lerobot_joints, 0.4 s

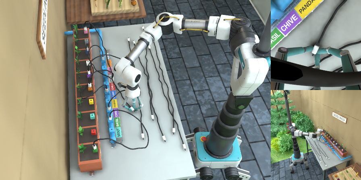R joints 84 22 -100 74 -92 75 23, 576 -19 812, -1 2 -100, -87 -49 0, 8, tips 0 -13 198, 2 8 195, -5 9 197. Torso joints 360. Base. Camera 568 1016 2294, 0 -62 -78, -100 0 0
{"j1.pos": 84.4, "j2.pos": 22.3, "j3.pos": -100.4, "j4.pos": 73.9, "j5.pos": -92.0, "j6.pos": 74.6, "j7.pos": 23.0, "grip.pos": 4, "thumb_x.pos": 0.0, "thumb_y.pos": -12.8, "thumb_z.pos": 197.7, "index_x.pos": 1.5, "index_y.pos": 7.6, "index_z.pos": 195.4, "middle_x.pos": -5.5, "middle_y.pos": 8.6, "middle_z.pos": 196.8, "t1.pos": 359.6, "forward.pos": 0.0, "left.pos": 0.0, "turn_left.pos": 0.0}

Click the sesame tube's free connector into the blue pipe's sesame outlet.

{"j1.pos": 77.0, "j2.pos": 32.2, "j3.pos": -93.1, "j4.pos": 75.4, "j5.pos": -83.3, "j6.pos": 65.5, "j7.pos": 20.7, "grip.pos": 10, "thumb_x.pos": 0.0, "thumb_y.pos": 10.0, "thumb_z.pos": 188.8, "index_x.pos": -9.1, "index_y.pos": -12.7, "index_z.pos": 187.5, "middle_x.pos": 16.7, "middle_y.pos": -9.5, "middle_z.pos": 184.8, "t1.pos": 359.6, "forward.pos": 0.0, "left.pos": -0.1, "turn_left.pos": 0.0}
